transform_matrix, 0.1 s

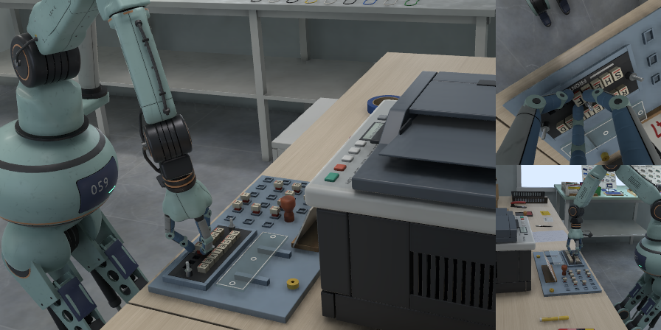R 406 -147 50, 2 19 -98, 87 49 11, 17, tips 0 -17 147, 14 8 146, -14 8 147. Base. Camera 1126 -1231 811, -44 80 -42, 89 44 -9
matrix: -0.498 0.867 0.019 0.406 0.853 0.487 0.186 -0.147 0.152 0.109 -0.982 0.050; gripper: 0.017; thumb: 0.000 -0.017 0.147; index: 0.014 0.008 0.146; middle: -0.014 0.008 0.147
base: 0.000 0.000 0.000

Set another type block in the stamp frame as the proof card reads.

matrix: -0.499 0.867 0.018 0.406 0.853 0.487 0.186 -0.147 0.152 0.108 -0.982 0.050; gripper: 0.015; thumb: 0.000 -0.018 0.147; index: 0.014 0.007 0.146; middle: -0.013 0.008 0.147
